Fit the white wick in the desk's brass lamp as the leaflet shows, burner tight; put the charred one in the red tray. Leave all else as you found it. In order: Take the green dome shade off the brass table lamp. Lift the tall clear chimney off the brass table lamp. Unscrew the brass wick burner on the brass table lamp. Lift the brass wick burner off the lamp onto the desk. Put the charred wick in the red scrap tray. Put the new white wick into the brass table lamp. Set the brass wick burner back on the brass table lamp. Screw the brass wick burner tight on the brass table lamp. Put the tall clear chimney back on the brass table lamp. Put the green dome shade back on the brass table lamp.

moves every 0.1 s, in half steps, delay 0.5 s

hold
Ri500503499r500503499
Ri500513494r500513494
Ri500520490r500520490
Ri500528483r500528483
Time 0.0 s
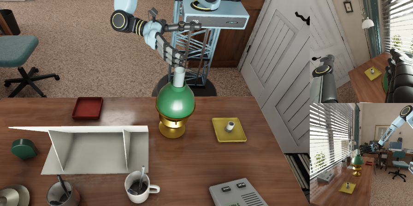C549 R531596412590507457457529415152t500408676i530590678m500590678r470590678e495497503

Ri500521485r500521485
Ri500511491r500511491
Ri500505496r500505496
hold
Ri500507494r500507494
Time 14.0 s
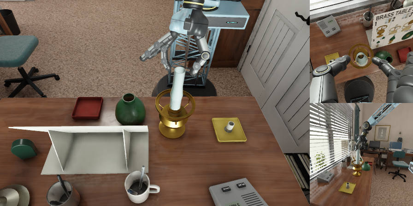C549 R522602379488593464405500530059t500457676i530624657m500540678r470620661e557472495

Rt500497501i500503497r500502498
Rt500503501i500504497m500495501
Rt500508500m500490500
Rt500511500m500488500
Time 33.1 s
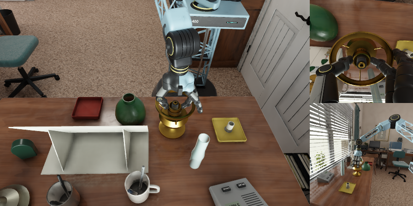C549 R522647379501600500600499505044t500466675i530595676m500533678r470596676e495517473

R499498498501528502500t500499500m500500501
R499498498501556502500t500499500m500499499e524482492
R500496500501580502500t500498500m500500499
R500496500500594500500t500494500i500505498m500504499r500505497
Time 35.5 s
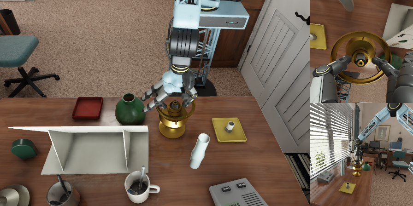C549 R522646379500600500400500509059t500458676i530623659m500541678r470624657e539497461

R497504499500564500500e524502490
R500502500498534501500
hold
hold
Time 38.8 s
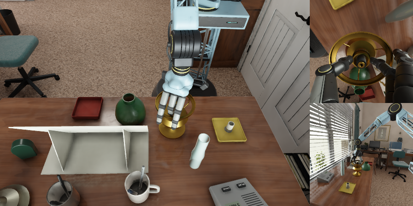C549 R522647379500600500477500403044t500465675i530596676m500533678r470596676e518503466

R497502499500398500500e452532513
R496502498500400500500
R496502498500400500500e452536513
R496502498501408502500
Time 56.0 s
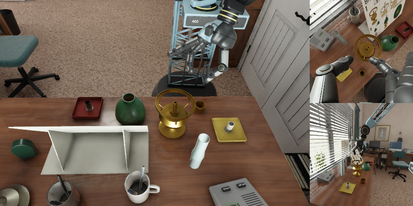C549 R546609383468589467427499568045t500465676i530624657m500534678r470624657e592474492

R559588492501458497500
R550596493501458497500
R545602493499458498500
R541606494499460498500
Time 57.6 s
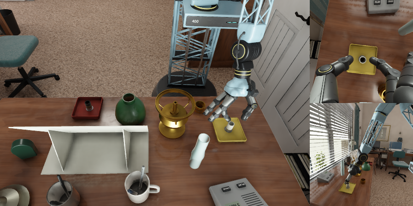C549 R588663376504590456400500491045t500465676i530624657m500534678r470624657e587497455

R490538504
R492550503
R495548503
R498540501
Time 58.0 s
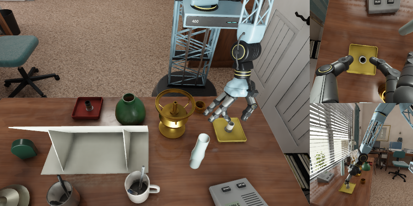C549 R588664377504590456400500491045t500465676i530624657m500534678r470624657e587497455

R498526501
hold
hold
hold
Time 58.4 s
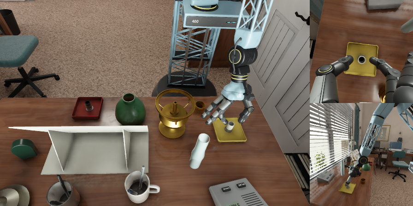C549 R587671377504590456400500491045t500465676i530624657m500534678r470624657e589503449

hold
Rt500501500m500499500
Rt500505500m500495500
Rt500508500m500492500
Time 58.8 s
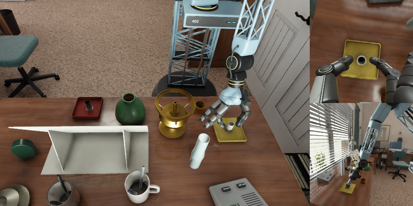C549 R587676377504590456400500491045t500465676i530624657m500534678r470624657e590506447

Rt500510500m500490500
Rt500511500m500489500
Rt500503499i500499501m500495499r500499501
Rt500500501i500500499m500501500r500501500
Rt500504499i500499501m500493498r500499501
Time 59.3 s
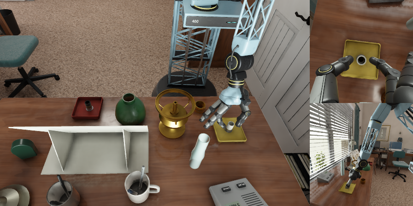C549 R587676377504590456400500491040t500467676i530624657m500531678r470624657e590506447

Rt500510497i500495504m500485495r500493506
Rt500514495i500493506m500478492r500491508
R500498500t500514495i500492506r500492506
R500484500t500514495i500492506r500494504
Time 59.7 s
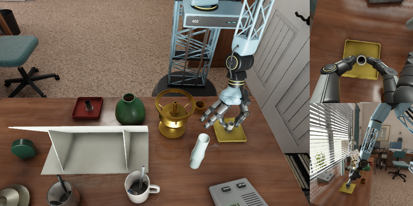C549 R587676377504590456400500491024t500475676i530624657m500523678r470624657e590506447

R500466500i500492506r500495504
R499446503i500492505r500492505
R500430504500504500500i500492505
R499414510500506500500i500492505
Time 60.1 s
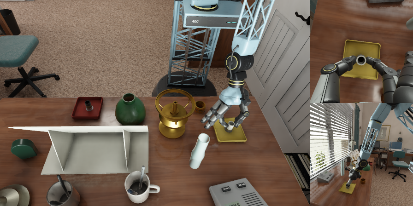C549 R587676377504590456400500491021t500476675i530619662m500520677r470616665e590506447

R496400517500508500500i500492505r500495502
R483392522502512499500i500492504r500495502
R473390521502514499500r500495503
R456396520500514500500i500496502r500494503
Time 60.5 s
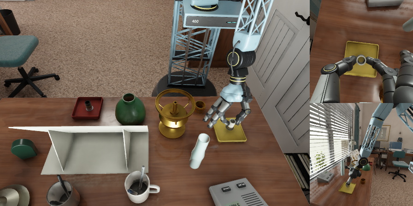C549 R586668378504590456400500491020t500476675i530609669m500520677r470607670e587499454

R441404518501516502500i500496501
R423418513503516501500e446460569
R410432507502516499500e438470555
R394450500500518500500e439482538
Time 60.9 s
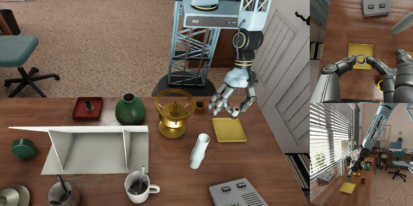C549 R584648381501590456400500498020t500476675i530599674m500520677r470601673e583484470

R391464495500518500500
R389480491500516500500
R385492489500514500500
R384502487500514500500
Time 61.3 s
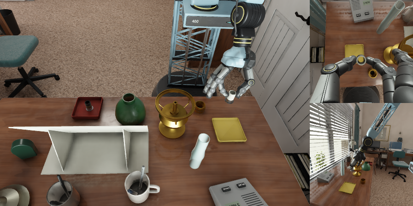C549 R572630384496590456400500509020t500476675i530594676m500520677r470596676e573475485

R390508486500514500500
R401514488501512502500
R418516492501508502500
R441516496
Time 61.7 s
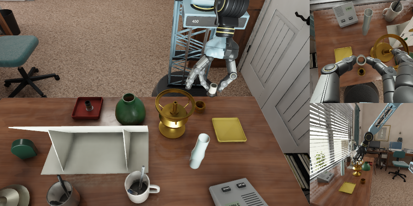C549 R550624383491590457402500520020t500476675i530594676m500520677r470596676e562475488

R458512498498504501500
R479508501498502501500
hold
hold
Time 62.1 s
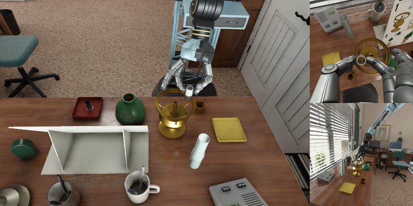C549 R529626381488590458404500528020t500476675i530594676m500520677r470596676e553478484

R500498500
hold
R500506500
R500520500
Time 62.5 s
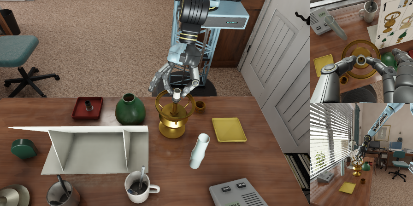C549 R522628380487590458405500530020t500476675i530594676m500520677r470596676e550479482

R500534500
R499540498
R498540501
R500540500
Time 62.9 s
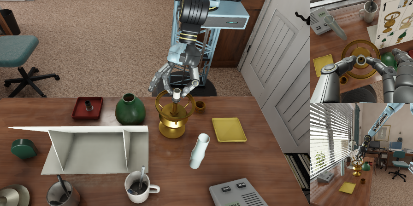C549 R522628380486590458405500530020t500476675i530594676m500520677r470596676e550479482

R501540502
R500538500
R500534500
R500526500
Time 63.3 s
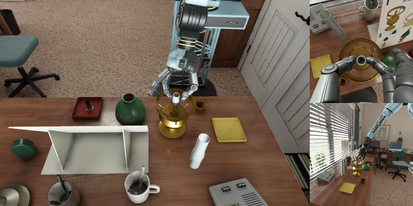C549 R522635380487590458405500530020t500476675i530594676m500520677r470596676e550482477

R500516500
hold
R500502500
hold
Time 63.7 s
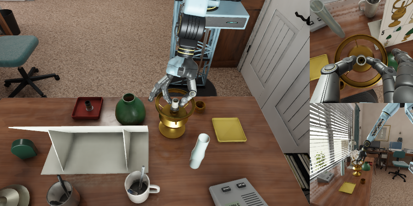C549 R522643380487590458405500530020t500476675i530594676m500520677r470596676e550486471

hold
Rt500510497m500485495r500499500
R500500500t500504499m500495499
Rt500499500m500501500r500501500
R500498500r500501500
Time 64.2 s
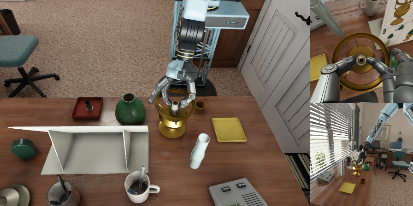C549 R522645380486590458405500530022t500476676i530594676m500521678r470594676e550487470

Rt500499500
R500492500t500499500m500500499
R500476500t500497500i500504498m500503500r500503498
R503458501500498500500t500492500i500512494m500508500r500512494
R515442502505488504500t500489500i500516491m500511501r500517490
R535436507510472508500t500488500i500520488m500512500r500518489e497468552
R566442511517448516500t500489500m500511500r500514490e494472551
R587454519524428520500t500493500i500510493m500507500r500512491e491478543
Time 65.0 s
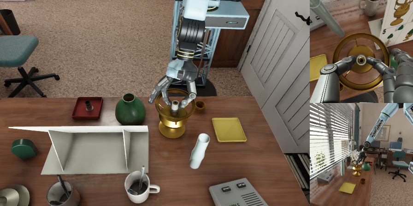C549 R522643380486590458405500530026t500474676i530595676m500523677r470596676e550486471

R597470520529414524500i500508494e486488530
R597480520528410523500r500505496
R589494525526408519500i500504497
R584504530527408516500r500501499
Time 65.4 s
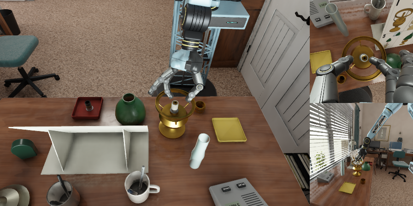C549 R529631381489591461401493512051t500462676i530616664m500536678r470616664e550480481

R578520534527406514500i500501499
R568536538526406512500e455526474
R546558544524406509500r500502498
R522578547522406505500
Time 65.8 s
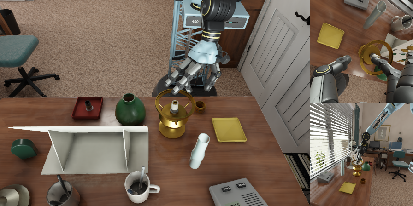C549 R547627386493596473415480451058t500458676i530624658m500540678r470624658e548478485

R499594548523410502500
R482600547520420502500r500503497
R478594540513446499500e439558455
R483580534506472499500e462544465
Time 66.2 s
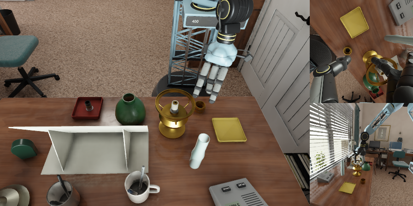C549 R560633394497599487466487407058t500458676i530625657m500540678r470623659e541482481

R494560525502490499500e486528473
R504540518e503516479
R506518510e507506489
R502506503e504502495
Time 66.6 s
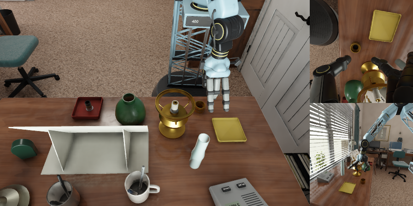C549 R558652404500600499520499402058t500458676i530625657m500540678r470623659e528494471

Re502500499
hold
hold
R500514500
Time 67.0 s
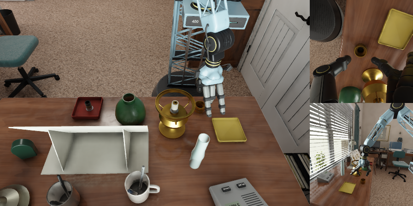C549 R558661407500600500524500403058t500458676i530625657m500540678r470622659e526498466

R501528502
R501542502
R501546502
R501550502e507530465
R501548502e506530468
R500540500e506524472
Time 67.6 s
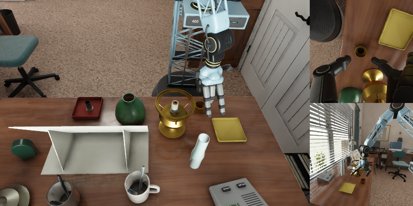C549 R558663408500600500524500403058t500458676i530625657m500540678r470622659e526500464

R500528500e511516479
R500514500e507508489
Re502504496
hold
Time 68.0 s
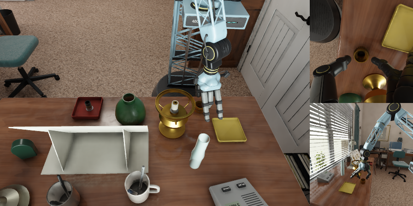C549 R558672408500600500524500403058t500458676i530625657m500540678r470622659e527505458

hold
R500500500
Rt500503500m500497500r500502498
Rt500507500m500493500
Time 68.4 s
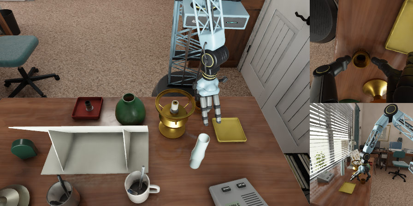C549 R558677408500600500524500403058t500458676i530625657m500540678r470622659e528508455

Rt500510500m500490500
Rt500503499i500499501m500495499
Rt500510498i500495505m500484496r500500499
Rt500519494i500493506m500471490r500497503
Rt500524493i500493506m500465487r500494505
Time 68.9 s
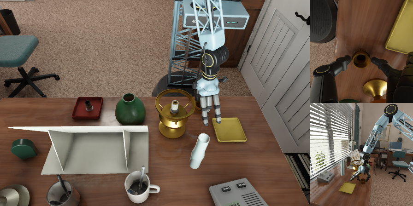C549 R558677408500600500524500403053t500460676i530625657m500537678r470622660e528508455

Ri500492506r500493505
R500490500t500525493i500492506m500464487r500493505
R500474500i500492506r500494504
R500452500500496500500i500492505r500493504
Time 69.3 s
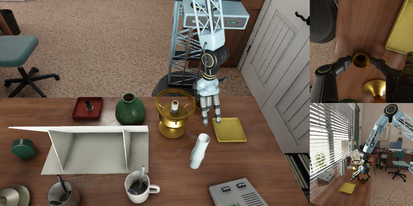C549 R558677408500600500524500403045t500464676i530621660m500533677r470618663e528508455

R499432498500490500500i500492505m500464486r500493504
R492414495501476502500r500493504e471460560
R486398492500462500500i500494503r500493504e461460574
R478388488500448500500e453464579
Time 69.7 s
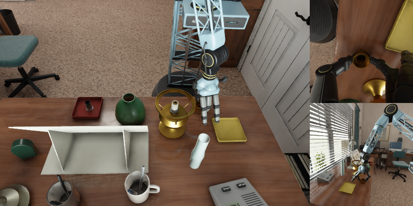C549 R558675408500600500524500403044t500465675i530612667m500533678r470611668e528506457

R472382482500440500500i500496502r500496502e452470579
R466386476503434501500i500495502r500497501e450482571
R458394470503430501500e448494560
R447406460502428499500i500496502r500497501
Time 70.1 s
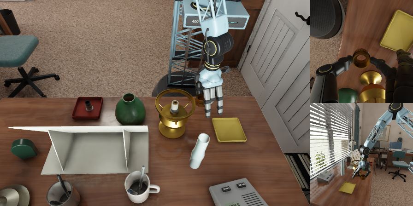C549 R557659407500600500539500408044t500465675i530603673m500533678r470602673e524498468

R432420448500428500500
R420446439500430500500
R410476431501434502500
R410504431501442502500e432572474
